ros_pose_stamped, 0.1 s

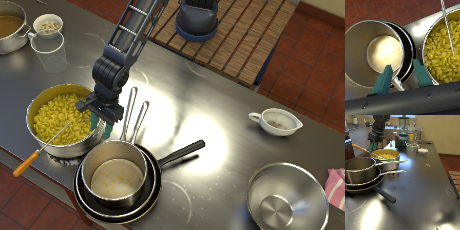R 916 -36 1068, 37 -2 -93, -12 -99 -3, 44. Camera 1297 379 2062, -47 -22 -85, -50 86 6
pose: {position: {x: 0.9162, y: -0.0357, z: 1.0676}, orientation: {x: -0.981, y: 0.062, z: -0.186, w: 0.001}}
gripper: {position: 0.0439}

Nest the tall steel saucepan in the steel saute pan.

pose: {position: {x: 0.8930, y: -0.0360, z: 1.0954}, orientation: {x: -0.981, y: 0.062, z: -0.184, w: 0.001}}
